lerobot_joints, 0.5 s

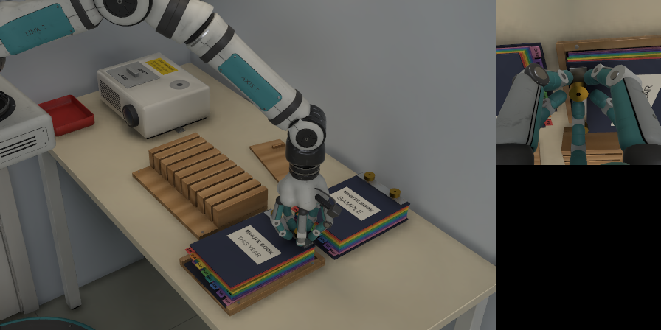R joints 47 58 75 0 46 -165, 501 -467 823, 0 0 -100, -48 88 0, 33, tips 0 -25 147, 24 -8 147, 15 19 146, -15 20 147, -23 -8 146. Torso joints 708. Base. Camera -312 -1234 1756, 54 62 -57, 76 -65 1
{"j1.pos": 46.6, "j2.pos": 58.3, "j3.pos": 75.3, "j4.pos": -0.2, "j5.pos": 46.3, "j6.pos": -165.0, "grip.pos": 21, "thumb_x.pos": 0.0, "thumb_y.pos": -24.8, "thumb_z.pos": 146.6, "index_x.pos": 23.6, "index_y.pos": -7.7, "index_z.pos": 146.8, "middle_x.pos": 14.6, "middle_y.pos": 19.4, "middle_z.pos": 146.1, "ring_x.pos": -14.6, "ring_y.pos": 20.4, "ring_z.pos": 146.5, "little_x.pos": -23.4, "little_y.pos": -7.6, "little_z.pos": 146.2, "t1.pos": 707.7, "forward.pos": 0.0, "left.pos": 0.0, "turn_left.pos": 0.0}

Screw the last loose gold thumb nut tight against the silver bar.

{"j1.pos": 46.5, "j2.pos": 58.2, "j3.pos": 75.6, "j4.pos": -0.2, "j5.pos": 46.0, "j6.pos": -143.2, "grip.pos": 10, "thumb_x.pos": 0.0, "thumb_y.pos": -14.5, "thumb_z.pos": 143.7, "index_x.pos": 10.7, "index_y.pos": -3.3, "index_z.pos": 142.0, "middle_x.pos": 6.5, "middle_y.pos": 9.3, "middle_z.pos": 142.2, "ring_x.pos": -7.4, "ring_y.pos": 10.3, "ring_z.pos": 142.7, "little_x.pos": -11.4, "little_y.pos": -3.7, "little_z.pos": 142.1, "t1.pos": 707.7, "forward.pos": -0.1, "left.pos": 0.1, "turn_left.pos": 0.0}
